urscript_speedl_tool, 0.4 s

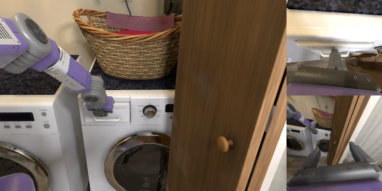R 156 127 101, 0 27 96, 93 -35 10, 94. L -150 519 801, 4 79 61, 99 4 -12, 0. Camera 1311, 1 48 88, 100 -1 0

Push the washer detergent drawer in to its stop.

speedl(in_tool([0.000, 0.000, 0.000, 0.00, 0.00, 0.00]), a=5) # right
rq_move(0) # right
speedl(in_tool([0.018, -0.002, 0.016, -0.01, 0.03, 0.00]), a=5) # left
rq_move(255) # left
